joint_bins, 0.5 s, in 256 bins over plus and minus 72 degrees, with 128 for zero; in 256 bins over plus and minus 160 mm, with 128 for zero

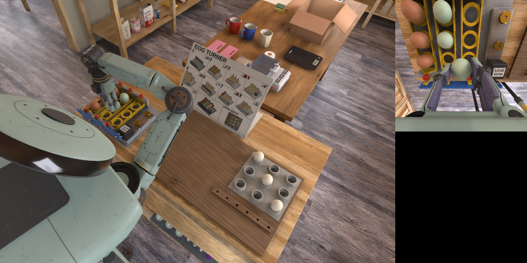R joints -9 113 -78 102 -65 97 103, 425 423 134, 0 0 -100, 21 -98 1, 40. Torso joints 618. Base. Camera 144 -388 985, 44 41 -80, 73 -68 4

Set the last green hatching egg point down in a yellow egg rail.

118 124 118 125 122 121 132 80 128 128 128 128
